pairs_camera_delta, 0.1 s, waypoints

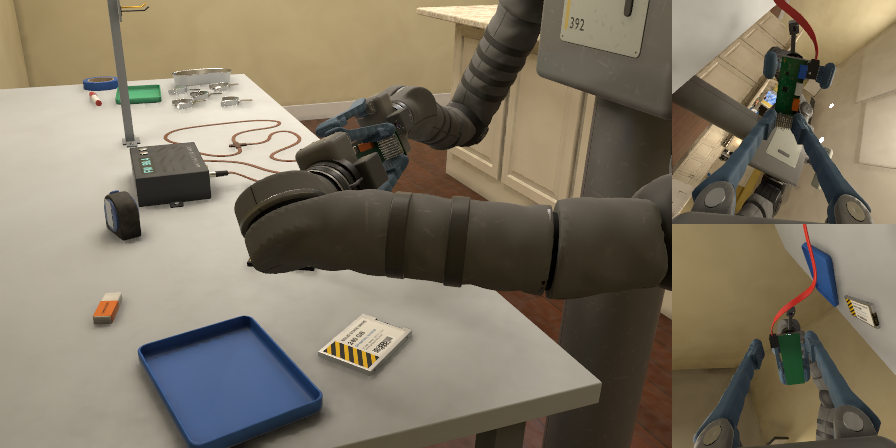R 10 -89 862, -42 37 -83, 41 89 19, 66. L 61 -90 799, 42 -36 83, -41 -89 -18, 24. Camera 439, 0 -92 -40

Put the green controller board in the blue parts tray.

R: position x=+16 y=-19 z=+36 rotation rx=+0.0 ry=+0.0 rz=-0.2 | L: position x=-1 y=+1 z=-1 rotation rx=+0.4 ry=-0.2 rz=+0.3 grip=-24
